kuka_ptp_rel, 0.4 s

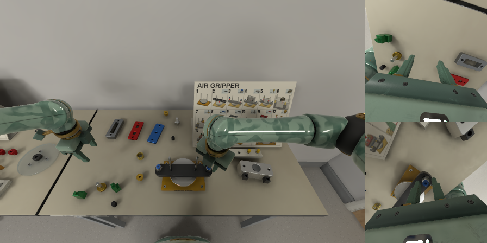R joints 76 32 -95 117 100 -102 157, 362 -100 95, 1 0 -100, -63 -78 0, 28. L joints 96 67 -115 108 105 -79 -25, 417 361 102, 1 0 -100, 100 0 1, 59. Torso joints 377. Base. Head 0 48. Camera 132 0 592, 67 0 -74, 0 -100 0

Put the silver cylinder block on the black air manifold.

R: PTP_REL {A1 1.13, A2 6.13, A3 3.44, A4 4.24, A5 4.22, A6 -3.28, A7 -15.89}
L: PTP_REL {A1 -0.15, A2 -0.15, A3 -0.04, A4 -0.08, A5 -0.13, A6 0.14, A7 0.06}
SET_torso({t1 1.1})
